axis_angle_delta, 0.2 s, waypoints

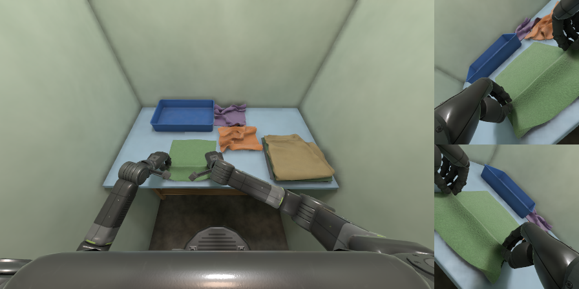R 420 33 38, 14 4 -99, 95 27 14, 0, tips 16 45 121, 19 61 126, 4 59 126, -13 51 122, -27 53 110. L 419 245 38, 14 -3 -99, -98 17 -14, 0, tips 18 -46 122, 21 -59 126, 4 -56 126, -13 -49 122, -27 -52 110. Base. Head 0 52. Camera 66 1 666, 62 0 -79, 0 -100 0

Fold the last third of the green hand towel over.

right position: 0.3 -0.1 -0.6; rotation: -0.33 0.94 -0.05 0.9; thumb: 0.3 2.3 -1.2; index: 0.1 -2.1 -0.9; middle: 0.1 -1.1 -0.5; ring: 0.0 0.0 0.0; little: 0.0 0.0 0.0
left position: 0.4 0.1 -0.6; rotation: 0.32 0.95 -0.01 1.1; thumb: 0.1 -2.5 -1.3; index: -0.1 2.0 -0.8; middle: 0.1 1.0 -0.5; ring: 0.0 0.0 0.0; little: 0.0 0.0 0.0
base: 0.0 0.0 0.0
